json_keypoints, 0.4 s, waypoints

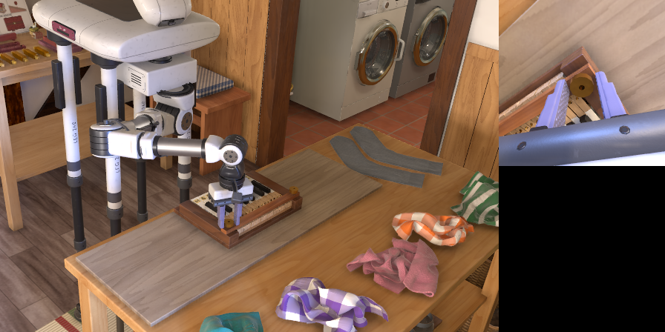R 681 -162 86, 0 0 -100, -37 -93 0, 35. Base. Camera 1625 -1131 1043, -58 64 -50, 71 70 7
{"arm": {"points": [681.4, -162.2, 206.0, 691.2, -136.8, 85.9, 671.0, -187.8, 86.0]}, "base": [0.0, 0.0, 0.000]}

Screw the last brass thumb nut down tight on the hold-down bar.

{"arm": {"points": [682.1, -161.6, 205.9, 667.7, -138.5, 85.9, 696.4, -185.3, 85.9]}, "base": [0.0, 0.1, 0.000]}
